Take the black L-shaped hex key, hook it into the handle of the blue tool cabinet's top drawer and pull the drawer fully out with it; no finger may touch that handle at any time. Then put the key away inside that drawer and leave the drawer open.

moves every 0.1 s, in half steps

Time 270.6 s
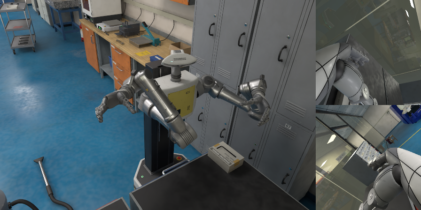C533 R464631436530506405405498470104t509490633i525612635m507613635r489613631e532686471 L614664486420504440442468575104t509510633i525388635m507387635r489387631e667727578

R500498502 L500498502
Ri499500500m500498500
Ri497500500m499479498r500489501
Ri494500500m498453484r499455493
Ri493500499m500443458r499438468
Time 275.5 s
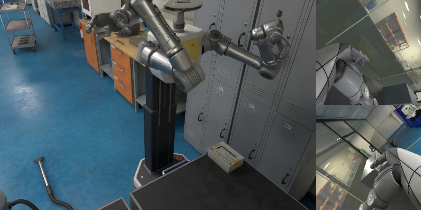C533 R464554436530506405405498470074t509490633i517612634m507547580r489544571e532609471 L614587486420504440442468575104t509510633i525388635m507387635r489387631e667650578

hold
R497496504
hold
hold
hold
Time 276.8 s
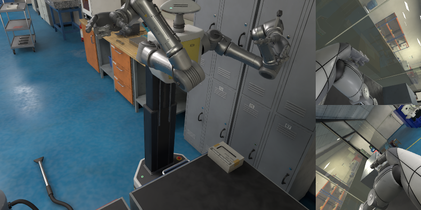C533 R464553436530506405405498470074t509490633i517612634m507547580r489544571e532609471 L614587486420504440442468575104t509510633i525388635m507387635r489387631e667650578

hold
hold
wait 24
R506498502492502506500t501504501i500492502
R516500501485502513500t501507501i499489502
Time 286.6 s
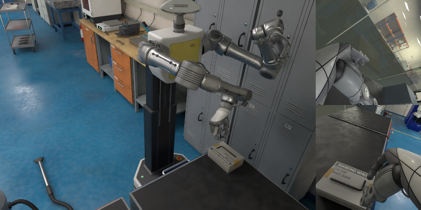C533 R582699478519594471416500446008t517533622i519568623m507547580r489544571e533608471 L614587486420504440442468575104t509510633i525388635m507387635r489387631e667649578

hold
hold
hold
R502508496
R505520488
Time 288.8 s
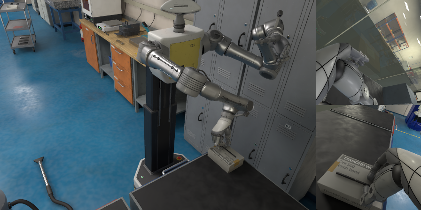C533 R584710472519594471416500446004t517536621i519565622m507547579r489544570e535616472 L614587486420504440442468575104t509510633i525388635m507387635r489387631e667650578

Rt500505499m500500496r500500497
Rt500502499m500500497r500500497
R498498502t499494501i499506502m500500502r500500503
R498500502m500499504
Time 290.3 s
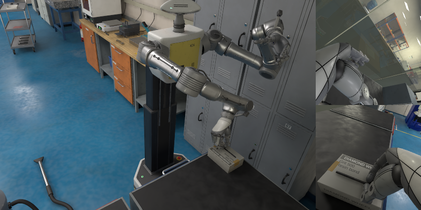C533 R584710473519594471416500446000t518541622i519561623m507547580r489543571e535617472 L614586486420504440442468575104t509510633i525388635m507387635r489387631e667650578

Ri500496501
Rt501504501i500496501
Rt500501500i500499500
Rt500504498i500497498m500500498r500500498
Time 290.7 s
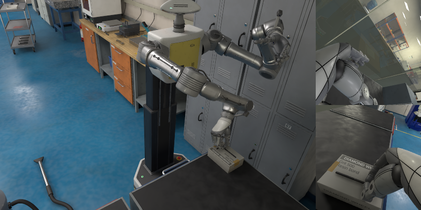C533 R584710473519594471416500446000t518543622i520558624m507547580r489543571e535616472 L614586486420504440442468575104t509510633i525388635m507387635r489387631e667650578

Rt500504498m500500497r500500497
Rt501506498i501496498m500500496r500500497
Ri501495498m500500497r500500497
Rt501507498i501494498m500500497r500501497
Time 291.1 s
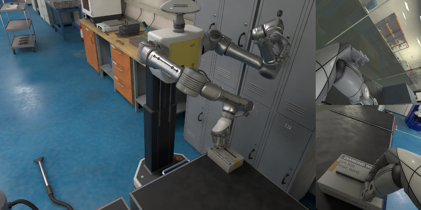C533 R584710473519594471416500446000t519543622i520558623m507547576r489544567e535617472 L614586486420504440442468575104t509510633i525388635m507387635r489387631e667650578

Rt501508498m500500497
R498498500t501509497i501493497m500500497r500501498
R498496500t501509496i502492496m500500497r500501497
R496492500t501510496i502491495m500501497
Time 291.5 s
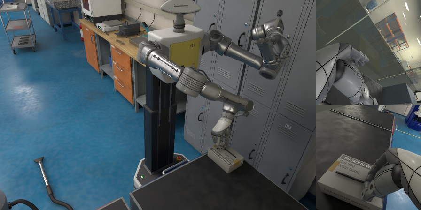C533 R584710473519594471416500446000t519544622i520558623m507547572r489545564e535616472 L614587486420504440442468575104t509510633i525388635m507387635r489387631e667650578

R496486500t501508497i501492496r500501497
R496478502t501505498i500495498m500501498
R498476502t500505498
R498476502
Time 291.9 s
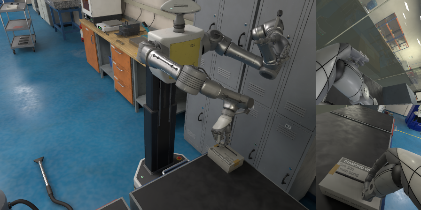C533 R584706473519594471416500446000t519544623i520558624m507548569r489546561e534614471 L614586486420504440442468575104t509510633i525388635m507387635r489387631e667649578

R496476500t500506498m500500499
R496480500
hold
hold
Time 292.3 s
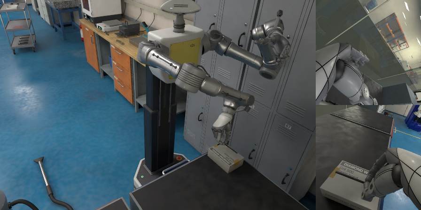C533 R584703473519594471416500446000t519544623i520558624m507548569r489546561e533611471 L614587486420504440442468575104t509510633i525388635m507387635r489387631e667649578

hold
R486482501506506498500
R472464501514512495500
R458456500520518493500t501506497
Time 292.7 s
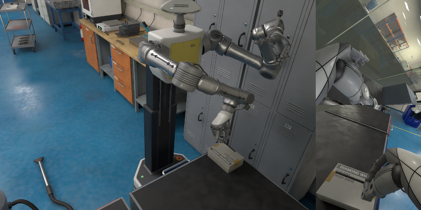C533 R581698473519595476413505450000t519544623i520558624m507548569r489546561e530609469 L614587486420504440442468575104t509510633i525388635m507387635r489387631e667649578

R450460502526522491500t501508497i501493497r500500499
R448466502528526491500t501509496i501492496m500500499
R450474504530526491500t501510495i501491495r500501499
R452482504530526491500t501511495i502490495
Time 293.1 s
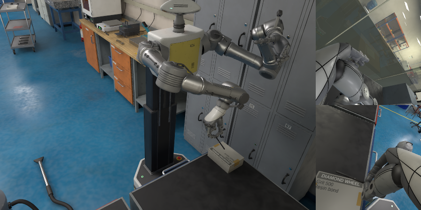C533 R571692474523597491407519469000t519544623i519558624m507548568r489547560e514606464 L614586486420504440442468575104t509510633i525388635m507387635r489387631e667650578

R452486504530526491500t501512494i502489494
R452490506528526491500t501512494
R452494506528526491500t501512494
R452496504530526491500t501512494
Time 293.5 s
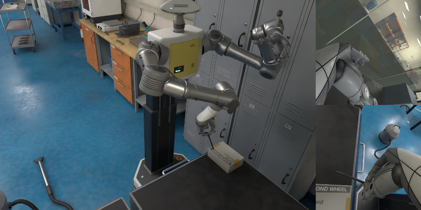C533 R562691475529596505405529492000t519544623i519558624m507548568r489547560e497608460 L614587486420504440442468575104t509510633i525388635m507387635r489387631e667650578

R454498504530526489500t501512494
R454500502530526489500t501511495i502491495
R456504502528526491500t501509496i502492496
R456506500528526491500t500508496i501493496
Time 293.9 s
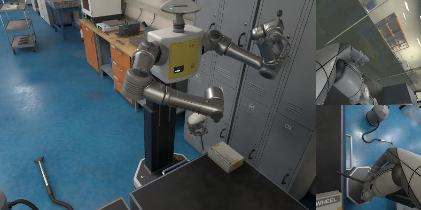C533 R553691476538591518408535516000t519544623i520558624m507548568r489547560e480612460 L614586486420504440442468575104t509510633i525388635m507387635r489387631e667650578

R458508500528526491500t500506497i500495497
R460510500530526491500t500506498
R460512498530526491500t500506498i501495498m500500501
R462514498528524489500t500507497
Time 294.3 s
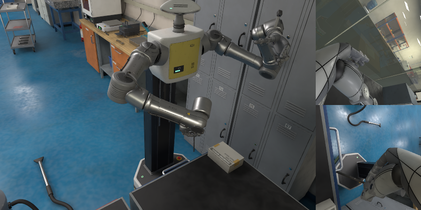C533 R545693476548583528416535541000t518544623i519558624m507548568r489547560e465617462 L614587486420504440442468575104t509510633i525388635m507387635r489387631e667650578

R462518498528524489500t500506497r500499501
R464524498528526491500t500506497
R466528495528526491500t500506497
R470534495526524491500t500506497
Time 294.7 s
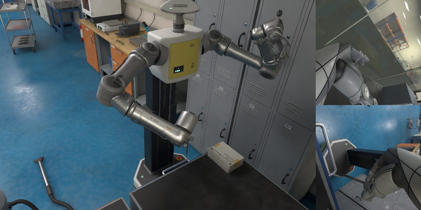C533 R539698475559573534427531562000t518544623i519558624m507548568r489546561e453623465 L614586486420504440442468575104t509510633i525388635m507387635r489387631e667650578

R474540495524522491500t500508497i501493497
R480542497522520493500t500509496i501492496m500500499r500501499
R486542497518516493500t501510495i502491495e492534506
R492536498512512495500t501511495i502490495
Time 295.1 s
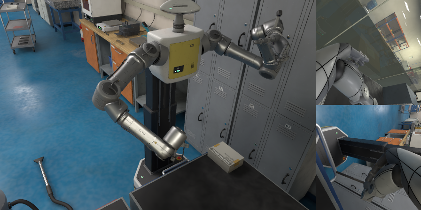C533 R535707473567565536438524575000t518544623i520558624m507548568r489547560e448631468 L613586485420504440442468575104t509510633i525388635m507387635r489387631e667650578

R496530500508508498500t501513494i502489494
R500516502t501513494
R500504504500502498500t500509496i501493496
Rt500506497i501495497
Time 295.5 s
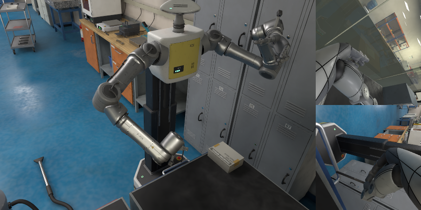C533 R535710473569563535440523577000t518544623i519558624m507548568r489547560e448634468 L614587485420504440442468575104t509510633i525388635m507387635r489387631e667650578

Rt500506497
R500498502t500506497i501495498m500500501
Rt500506497r500499501
R500504500t500506498
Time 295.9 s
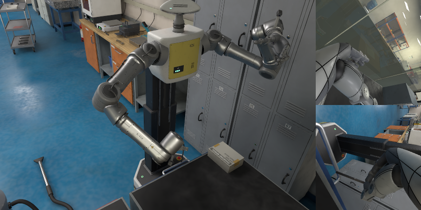C533 R535710473569563535440523577000t518543623i520558624m507548568r489546561e447634469 L614586485420504440442468575104t509510633i525388635m507387635r489387631e667650578

R496516498t500506498
R492530496500500502500t500506498
R490544494t500506497
R488552491498500500500t500506497
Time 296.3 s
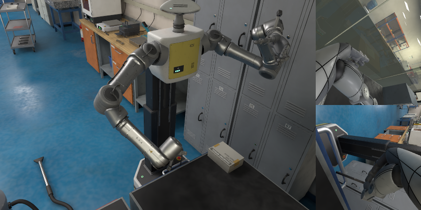C533 R533717471569563536440522577000t518544623i520558624m507548568r489546561e448637469 L614586486420504440442468575104t509510633i525388635m507387635r489387631e667650578

R486556489496500498500t500506497
R486550493490498496500t500507497i501495497
R486540499482494491500t500507497
R488526503480492489500t500508497i501494497
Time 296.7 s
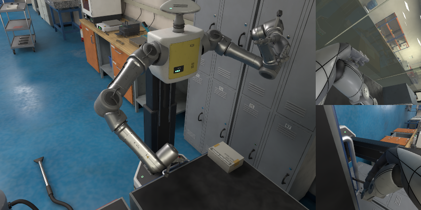C533 R530727469571563532439531573000t518544623i520558624m507548568r489546561e448642470 L614587485420504440442468575104t509510633i525388635m507387635r489387631e667649578

R490514506482492489500t500509496i501492496r500501499
R494506506484494491500t500508497i501494497m500500499
R496502504488496493500t500506497i501495498
R498500504494496496500t500506497
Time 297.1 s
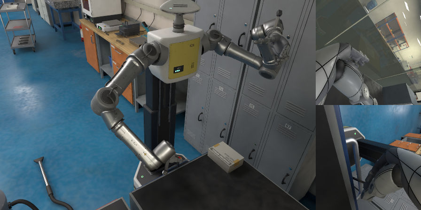C533 R529729470574561529439542567000t518544623i519558624m507548568r489547560e444641471 L613586486420504440442468575104t509510633i525388635m507387635r489387631e667650578

Rt500506497m500500501r500499501
R500498502498500500500t500506497
Rt500506497
Rt500506497
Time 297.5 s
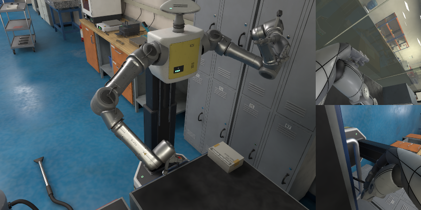C533 R529729470574561529438543566000t519544623i519558624m507548569r489546561e444641471 L614587485420504440442468575104t509510633i525388635m507387635r489387631e667650578

R500498506t500506497
R498500508498498498500t500506497
R496500508498498496500t500506497
R496500508t500506497
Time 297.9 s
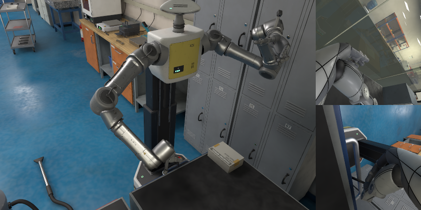C533 R529729470574560529439545565000t518543623i520557624m507548569r489546561e443641472 L614587485420504440442468575104t509510633i525388635m507387635r489387631e667650578

R496498508t500508497
R494498510t500509496i501495497
R494500510t500511496i501494497m500500499r500501499
R493500512t500512495i501493496
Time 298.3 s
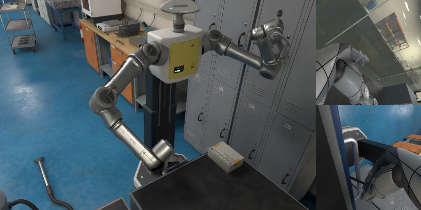C533 R529729471575560529439545565000t518542623i520556623m507548568r489547560e442640472 L614587485420504440442468575104t509510633i525388635m507387635r489387631e667650578

R493502512t501513495i502492496
R493502512t501515494i502492495
R491502514t501515493
R491502514t501515493
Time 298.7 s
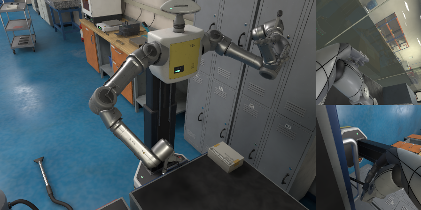C533 R528729471575560529439545565000t518541624i521555623m507548568r489547560e442640472 L614587485420504440442468575104t509510633i525388635m507387635r489387631e667650578

R491502516t501516493i500493496
R489500514t501516493i500494497
R489500516t502517493
R491500516t501517493
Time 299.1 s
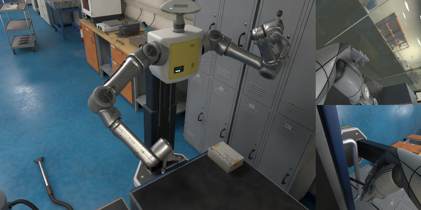C533 R527729473575560529439545565000t518540624i520555623m507548568r489547560e441640473 L614587485420504440442468575104t509510633i525388635m507387635r489387631e667649578

R491500516t502517493
R491500514t501516493
R491500514t501516492
R491502514t502516493
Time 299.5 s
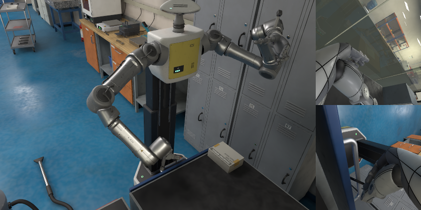C533 R526729475575560529439545565000t518541623i520556623m507548568r489547560e439639474 L614586486420504440442468575104t509510633i525388635m507387635r489387631e667650578

R493502514t502516493
R491500514t501516493
Rt502515493
Rt502515493
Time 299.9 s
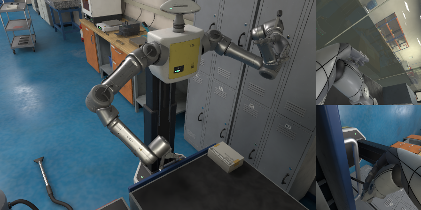C533 R525729477575560529439545565000t518542623i520556624m507548568r489547560e438639474 L614587485420504440442468575104t509510633i525388635m507387635r489387631e667650578

Rt502515493
Rt502515493
Rt502515493
R494502508t502515493
R489504516500500502500t502515493e502496498
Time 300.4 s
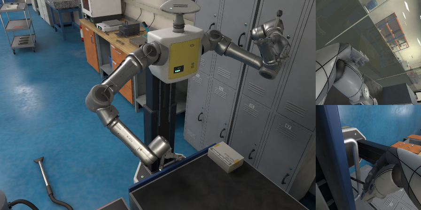C533 R525729477575560529439545565000t518542623i520556623m507548568r489547560e438639474 L614587485420504440442468575104t509510633i525388635m507387635r489387631e667650578

R483506525t502515493
R477504533t502515493
R472504541t501515493
R466504549t501516493
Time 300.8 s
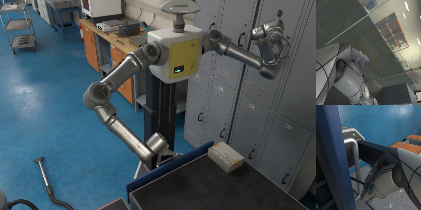C533 R521729483574560529438545565000t518541623i520556623m507548568r489547560e435637476 L614587486420504440442468575104t509510633i525388635m507387635r489387631e667650578

R462504556t501516493
R458504560t501516493
R457502562t501516493
R459502562t502516493
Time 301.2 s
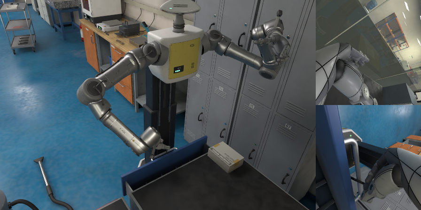C533 R514729493574561529438545565000t518542623i520556623m507548568r489547560e428634480 L614587486420504440442468575104t509510633i525388635m507387635r489387631e667650578

R459502562t502516493
R459502562t502515493
R459502564t502516493
R459502564t502516493
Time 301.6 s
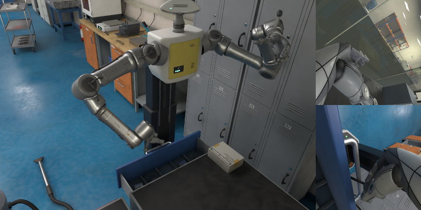C533 R506729506574561529438545565000t518542623i520556623m507548568r489547560e422631484 L614587485420504440442468575104t509510633i525388635m507387635r489387631e667650578

R459502562t502516493
R459502562t502516493
R459502562t502516493
R459502562t502516493e485484515
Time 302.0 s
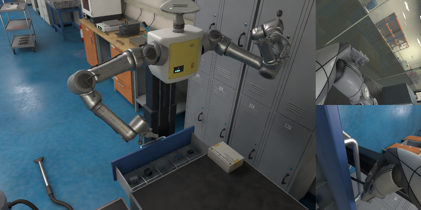C533 R499729516574561529438545565000t518542623i520556623m507548568r489547560e417627489 L614587486420504440442468575104t509510633i525388635m507387635r489387631e667650578

R461502562t502516493
R461502562t502516493
R459502562t502516493
R459502564t502516493
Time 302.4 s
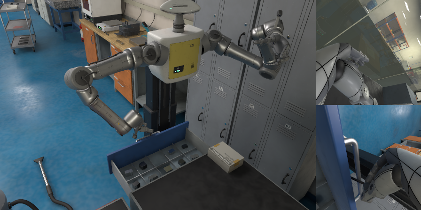C533 R491729529574560529438545565000t518542623i520556623m507548568r489547560e413624493 L614587485420504440442468575104t509510633i525388635m507387635r489387631e667650578

R459502564t502516493
R461502562t502516493
R462502558t502516493
R464502554t502516493
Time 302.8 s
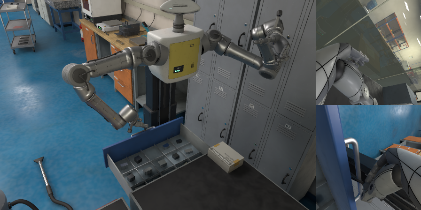C533 R483729541574560529438545565000t518542623i520556623m507548568r489547560e410622496 L614587486420504440442468575104t509510633i525388635m507387635r489387631e667650578

R468502547t502516493
R472502543t502516493
R476502537t502516493
R479502533t502516493
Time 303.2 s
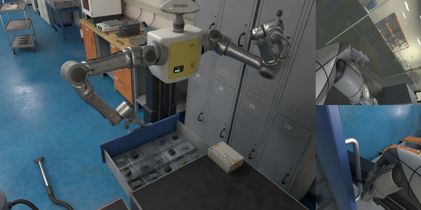C533 R479730547574560529438545565000t518542623i520556624m507548568r489547560e408621499 L614587485420504440442468575104t509510633i525388635m507387635r489387631e667650578

R483502527t502515493
R487502521t502515493
R491502514t502515493
Rt502516493
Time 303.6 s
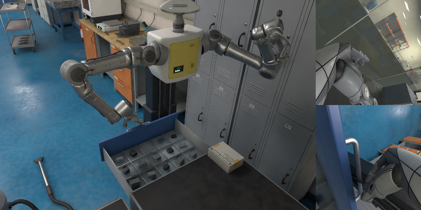C533 R476730551574560529438544565000t518542623i520556623m507548568r489547560e407620500 L614587485420504440442468575104t509510633i525388635m507387635r489387631e667650578

Rt502516493
Rt502515493
Rt502515493
R496500504t502516493
R496500506t502516493
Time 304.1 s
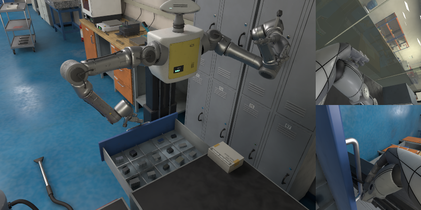C533 R476730551574561529438544565000t518542623i520556624m507548568r489547560e407620500 L614587485420504440442468575104t509510633i525388635m507387635r489387631e667650578

Rt502516493
R494502508t502515493
Rt502515492
Rt502516493
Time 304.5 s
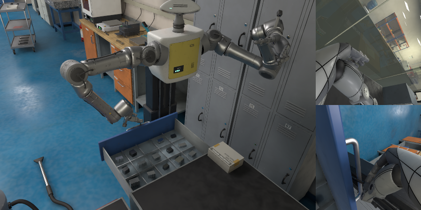C533 R476730552574560529438544565000t518542623i520556624m507548568r489547560e407620500 L614587485420504440442468575104t509510633i525388635m507387635r489387631e667650578

R496502506t502515493
R496500506t502515493
R494500506t502516493
R496502506t502515493
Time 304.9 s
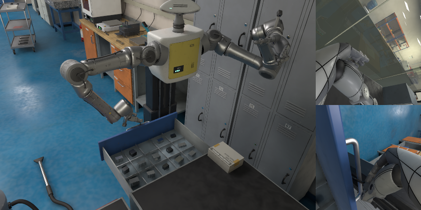C533 R475730552574560529438544565000t518542623i520556624m507548568r489547560e407620500 L614587485420504440442468575104t509510633i525388635m507387635r489387631e667650578

R496502508t502515493
R494500508t502516493i501493497
R500498504500500500500t502516493
R500500502t502516493
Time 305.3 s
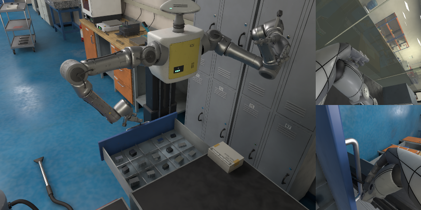C533 R475729552574560529438544565000t518542623i519556624m507548568r489547560e407620500 L614587485420504440442468575104t509510633i525388635m507387635r489387631e667650578

Rt502515492
Rt502515493i502493496
Rt502515493
Rt502515493
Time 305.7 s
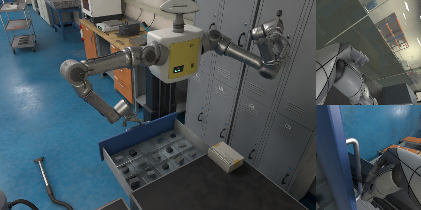C533 R476729552574560529438545565000t518543623i520557624m507548568r489547560e407620500 L614586486420504440442468575104t509510633i525388635m507387635r489387631e667650578

Rt502515493
R498502502502502504500t502515493
R498500500508506508500t502515493
R500498500512508509500t502515493
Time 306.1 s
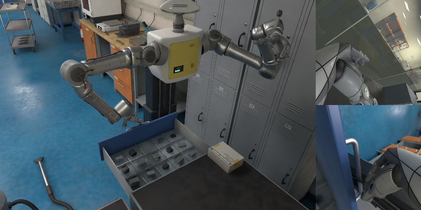C533 R476729552573561529438541567000t518543623i521557624m507548568r489547560e407620500 L614586486420504440442468575104t509510633i525388635m507387635r489387631e667650578

R504496500516508509500t502514493
R508484500518508511500t502514493
R512470503518508511500t501511495i500494497
R518448509514508511500t501506497i500496498
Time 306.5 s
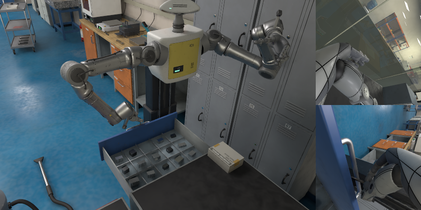C533 R477726552570563533440528575000t519544622i520558624m507548568r489547560e408620499 L613586485420504440442468575104t509510633i525388635m507387635r489387631e667650578

R525428517510508510500i500496498
R525424515507514514500t501507497m500500501
R522434509505520520500t501508496i500494497
R518454497505526524500t501510495
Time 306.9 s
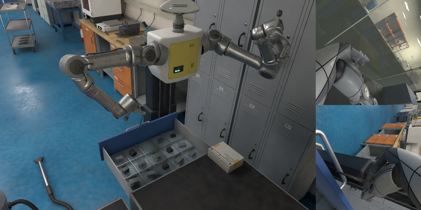C533 R481713554566569530445517582000t519544623i520558624m507548568r489547560e408612500 L614586486420504439442468575104t509510633i525388635m507387635r489387631e667650578

R513472485505528526500t501511495i501492496m500501500
R509484480507528526500t502512494i502491495
R509490478507528526500t501513493i502490494
R509492476505528526500t501513494
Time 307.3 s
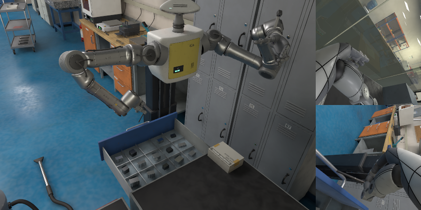C533 R483709550558578522458505591000t519544622i519558624m507549568r489547560e408608501 L613587485420504440442468575104t509510633i525388635m507387635r489387631e667650578

R509494476505528528500t501512494i501491495m500500499
R509496476505528528500t501508496i501494497
R509498476505528528500t501506497i501496498
R509498472505528526500t501506497m500500501
